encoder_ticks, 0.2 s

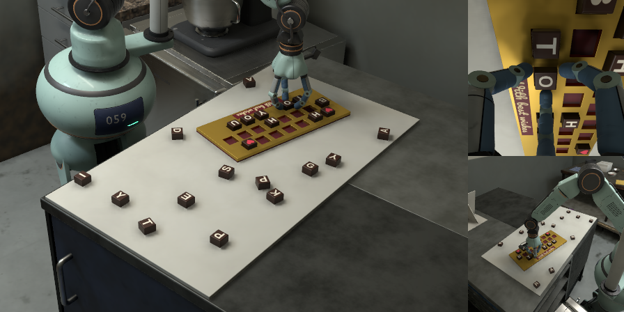R joints -43 35 100 -3 41 70, 376 359 957, 1 1 -100, 91 -41 0, 36, tips 0 -27 146, 23 13 146, -22 13 146. Torso joints 322. Base. Camera 1744 -713 1962, -69 46 -56, 54 84 3
1554,2451,3185,2009,2515,2844,36,0,-27,146,23,13,146,-22,13,146,322,0,0,2048

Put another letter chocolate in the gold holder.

1554,2451,3185,2009,2515,2845,39,0,-27,147,23,14,146,-23,13,146,322,0,0,2048
